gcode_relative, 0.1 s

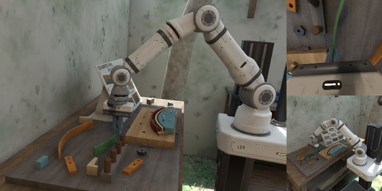R 318 -524 72, 0 -1 -100, 13 -99 1, 6. Base. Camera 1165 -223 457, -94 -23 -25, -26 96 7

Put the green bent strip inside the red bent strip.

G91 G1 X-3.2 Y2.4 Z19.2 A-0.1 B0.0 C-4.8 S0.2
